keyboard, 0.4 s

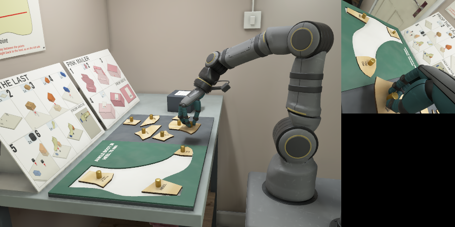R 54 350 982, 0 100 0, -94 0 -34, 7, tips 13 26 104, 21 46 106, 6 46 105. Base. Camera 1244, -1 31 95, 100 3 0

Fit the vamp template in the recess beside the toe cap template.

> a8 r1 s28 e16 x7 thumb 0 2 0 index -1 -1 0 middle 0 -1 0
